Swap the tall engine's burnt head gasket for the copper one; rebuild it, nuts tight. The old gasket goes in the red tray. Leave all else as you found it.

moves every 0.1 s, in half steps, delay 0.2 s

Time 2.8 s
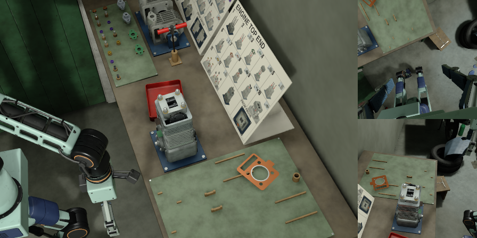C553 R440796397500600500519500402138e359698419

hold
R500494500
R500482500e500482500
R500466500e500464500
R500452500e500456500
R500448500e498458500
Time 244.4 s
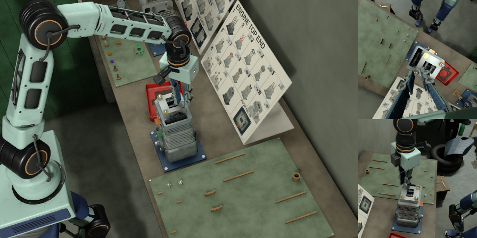C553 R485801490500600500405500531021e414690458

R500500498500380500500
R500502500500380500500
R502502500500378500500
R500500500500380500500
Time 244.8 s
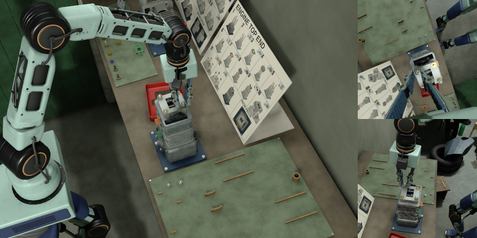C553 R485801489500600500410500457021e416689453

R500500500500380500500
R500500500500380500500
R500500500500382500500
R500500500500380502500
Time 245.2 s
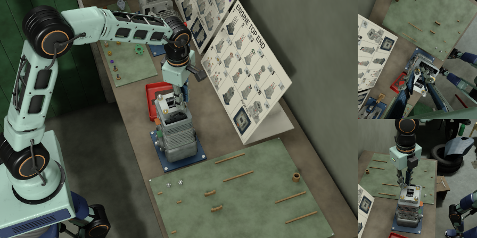C553 R485802489500600500478500402021e419689449

R500500498498380500500
R500502500500378500500
R500500500500380500500
R500502500498380500500
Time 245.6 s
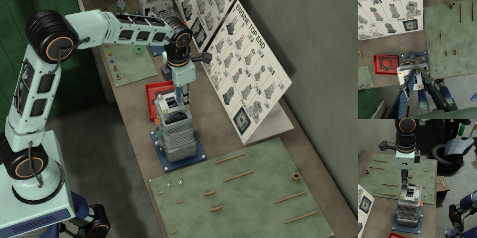C553 R485802489500600500562500422021e421689446

R500502500498382500500
R500500500500380502500
R500500498500382502500
R500502498500380500500
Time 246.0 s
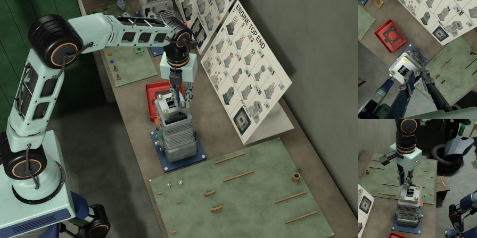C553 R485802489500600500600500500021e424689442

R500502500500380500500
R500500500500380500500
R502500500500384500500
R500502500500398500500
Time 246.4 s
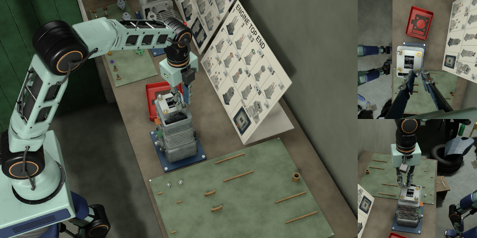C553 R485802489500600500562500579021e427690437

R500502500500420500479
R500500500500454500500
R500500500500484500500
hold
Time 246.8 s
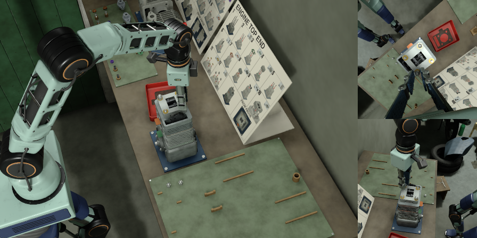C553 R485802489500600500498500600016e430691434

hold
hold
hold
hold
